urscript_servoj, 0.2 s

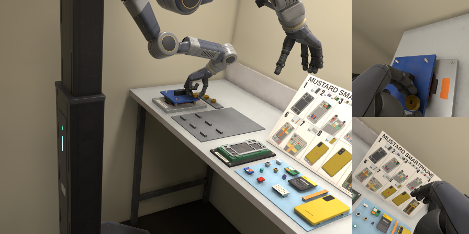R joints -6 102 87 118 -67 -100 -110, 356 -416 381, 0 0 -100, 100 0 0, 96, tips 15 -12 123, 21 106 124, 4 106 125, -13 107 122, -28 104 102. L joints -34 41 42 44 -52 -105 135, 466 169 62, 0 0 -100, 65 -76 0, 28, tips 15 -25 124, 23 -68 125, 6 -68 125, -10 -40 66, -21 -39 60. Torso joints 752. Base. Camera -490 -1119 679, 51 75 -42, 85 -51 10
servoj([-0.1009, 1.7829, 1.5233, 2.0611, -1.1773, -1.7524, -1.9205]) # right
rq_move(0) # right
set_thumb([0.015, -0.012, 0.123]) # right
set_index([0.021, 0.106, 0.124]) # right
set_middle([0.004, 0.106, 0.125]) # right
set_ring([-0.013, 0.107, 0.122]) # right
set_little([-0.028, 0.104, 0.102]) # right
servoj([-0.5906, 0.7227, 0.7299, 0.7632, -0.9145, -1.8351, 2.3641]) # left
rq_move(180) # left
set_thumb([0.015, -0.025, 0.124]) # left
set_index([0.023, -0.068, 0.125]) # left
set_middle([0.006, -0.068, 0.125]) # left
set_ring([-0.010, -0.040, 0.066]) # left
set_little([-0.021, -0.039, 0.060]) # left
set_torso([0.752])
set_base([0.000, 0.000, 0.0000])

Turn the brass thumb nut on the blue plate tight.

servoj([-0.5925, 0.7171, 0.7306, 0.7700, -0.9130, -1.8346, 2.3608]) # left
rq_move(181) # left
set_middle([0.006, -0.069, 0.125]) # left
set_little([-0.021, -0.040, 0.060]) # left
set_base([0.000, 0.000, 0.0001])
